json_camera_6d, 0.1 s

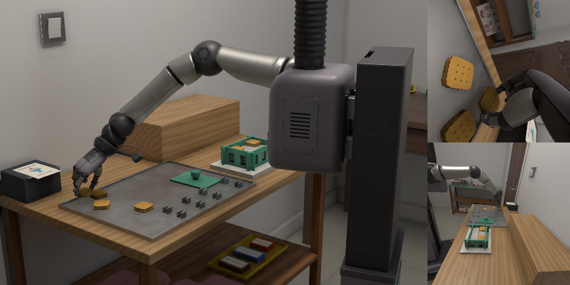R -346 126 1549, -29 82 50, -61 24 -75, 23, tips 13 14 104, 13 64 105, 6 36 58, -8 34 52. Base. Camera 1421, -1 -95 -30
{"arm": {"position": [-0.346, 0.126, 1.549], "rotation": [0.734, 0.523, -0.433, -0.614, 0.240, -0.752], "gripper": 0.023, "thumb": [0.013, 0.014, 0.104], "index": [0.013, 0.064, 0.105], "middle": [0.006, 0.036, 0.058], "ring": [-0.008, 0.034, 0.052]}, "base": [0.000, 0.000, 0.000]}

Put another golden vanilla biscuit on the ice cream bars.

{"arm": {"position": [-0.295, 0.096, 1.575], "rotation": [0.735, 0.521, -0.434, -0.613, 0.238, -0.753], "gripper": 0.008, "thumb": [0.014, 0.026, 0.102], "index": [0.014, 0.052, 0.103], "middle": [0.006, 0.036, 0.056], "ring": [-0.008, 0.034, 0.050]}, "base": [0.000, 0.000, 0.000]}
